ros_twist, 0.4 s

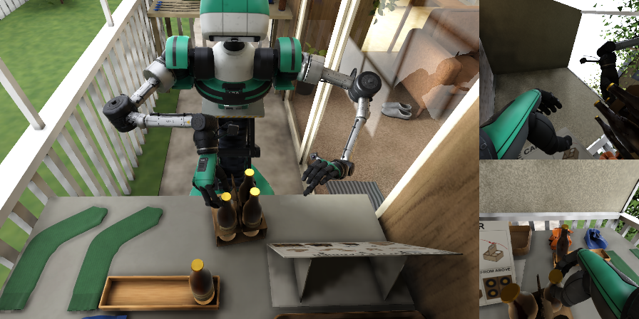R 589 -34 216, 25 47 -85, 89 -46 0, 21, tips 16 30 124, 23 66 126, 6 65 125, -10 43 56, -22 42 51. L 548 212 219, 69 -70 -16, -2 20 -98, 57, tips 15 -10 124, 21 -83 126, 4 -83 125, -13 -83 122, -28 -85 109. Base. Camera 1022 -22 865, -67 4 -74, 3 100 3

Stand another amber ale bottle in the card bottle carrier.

right_twist: {linear: {x: -0.001, y: 0.001, z: -0.002}, angular: {x: 0.00, y: 0.00, z: 0.00}}
right_gripper: {position: 0.024}
right_thumb: {thumb_x: -0.008, thumb_y: -0.057, thumb_z: 0.018}
right_index: {index_x: 0.006, index_y: 0.039, index_z: 0.010}
right_middle: {middle_x: 0.000, middle_y: 0.023, middle_z: 0.006}
right_ring: {ring_x: 0.000, ring_y: 0.000, ring_z: 0.000}
right_little: {little_x: 0.000, little_y: 0.000, little_z: 0.000}
left_twist: {linear: {x: 0.000, y: 0.000, z: 0.000}, angular: {x: 0.00, y: 0.00, z: 0.00}}
left_gripper: {position: 0.058}
left_thumb: {thumb_x: 0.000, thumb_y: 0.000, thumb_z: 0.000}
left_index: {index_x: 0.000, index_y: 0.000, index_z: 0.000}
left_middle: {middle_x: 0.000, middle_y: 0.000, middle_z: 0.000}
left_ring: {ring_x: 0.000, ring_y: 0.000, ring_z: 0.000}
left_little: {little_x: 0.000, little_y: 0.000, little_z: 0.000}
cmd_vel: {linear: {x: 0.000, y: 0.000}, angular: {z: 0.000}}
